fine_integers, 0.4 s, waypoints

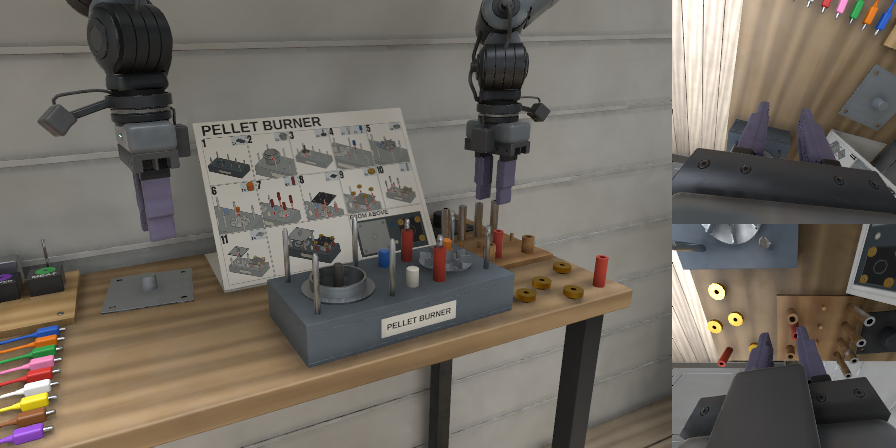R 314 -268 139, 0 0 -100, 98 20 0, 32. L 258 279 187, 0 0 -100, 99 12 0, 36. Base. Camera -367 312 373, 88 -37 -31, -40 -92 -3
31360,-26751,13930,-19884,-24274,33,3165,25775,27890,18699,20821,23508,-23,3607,0,0,0

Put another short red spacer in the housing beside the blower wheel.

33532,-30352,10754,-19155,-24973,16,3165,25790,27881,18728,20821,23512,-21,3607,-10,4,0
